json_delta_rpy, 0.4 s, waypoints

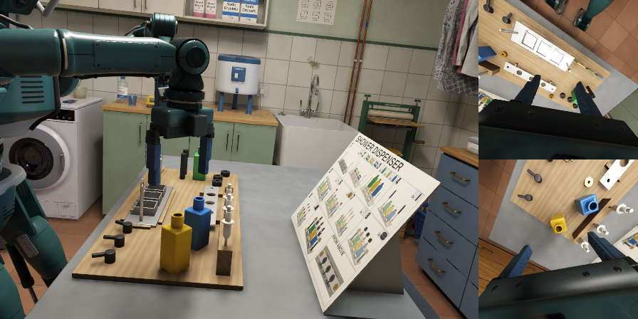R 517 -311 210, 0 -1 -100, 66 75 0, 110. L 409 68 277, 0 0 -100, -30 95 0, 67. Base. Camera 590 -981 426, 5 96 -26, 99 -2 10

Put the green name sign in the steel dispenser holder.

{"left": {"position": {"x": -11.0, "y": 61.1, "z": -73.1}, "rotation": {"roll": -0.2, "pitch": 0.1, "yaw": 26.0}, "grip": 0.21}, "base": {"forward": 0.0, "left": 0.1, "turn_left": 0.0}}
